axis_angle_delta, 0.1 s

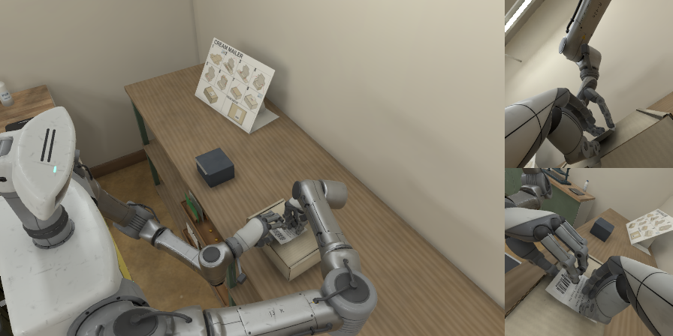R 635 -1 90, -10 -12 -99, -1 99 -12, 14, tips 16 35 134, 25 66 135, 6 65 134, -12 67 131. L 576 11 105, 82 4 -58, -58 -3 -82, 30, tips 14 -24 134, 25 -71 136, 6 -71 135, -11 -71 131. Base. Camera 130 -509 1056, 40 59 -70, 83 -56 -1

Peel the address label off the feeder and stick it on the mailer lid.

right position: 0.0 -0.2 -0.8; rotation: -0.81 0.49 -0.31 0.7; gripper: 2.3; thumb: 0.0 0.0 0.0; index: 0.1 0.8 0.2; middle: 0.0 1.0 0.5; ring: 0.1 0.2 0.1
left position: -1.0 0.0 0.2; rotation: 0.28 0.71 -0.64 0.1; gripper: 2.9; thumb: 0.0 -0.2 0.1; index: 0.0 0.0 0.0; middle: 0.0 0.0 0.0; ring: 0.0 0.0 0.0
base: 0.0 0.0 0.0
